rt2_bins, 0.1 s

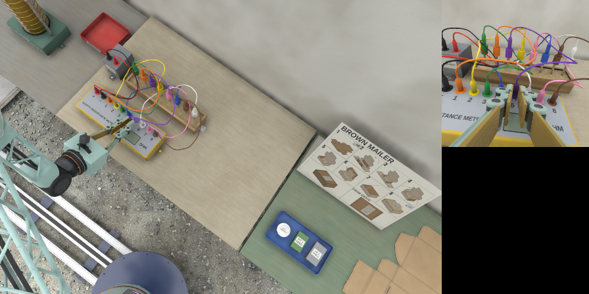R 597 436 112, 88 -1 -47, -1 -100 1, 11. Camera 419 0 1282, 26 8 -96, 58 -81 9

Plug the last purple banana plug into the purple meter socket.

0 130 128 128 128 128 128 255
